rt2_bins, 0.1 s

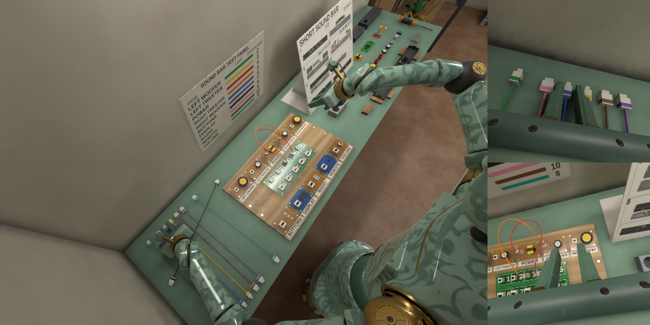R 666 -181 231, 61 11 -79, 18 -98 0, 26. L 736 533 17, 83 15 -54, 18 -98 0, 17. Base. Camera 357 392 869, 40 -28 -87, -66 -75 -6

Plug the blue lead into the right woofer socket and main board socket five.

0 128 128 128 128 128 128 194 128 128 128 128 128 128 255 128 128 128
